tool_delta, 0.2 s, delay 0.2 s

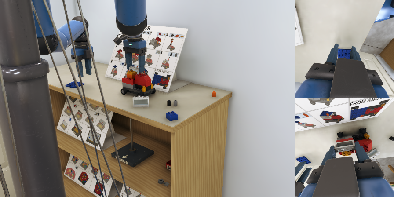R -64 348 1275, -1 100 1, 77 1 -64, 63. L -308 387 1345, 0 100 0, -61 0 -79, 40. Base. Camera 458, -1 36 93, 100 3 0

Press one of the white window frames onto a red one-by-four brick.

R499501511500499500490 L500499500 B500500500
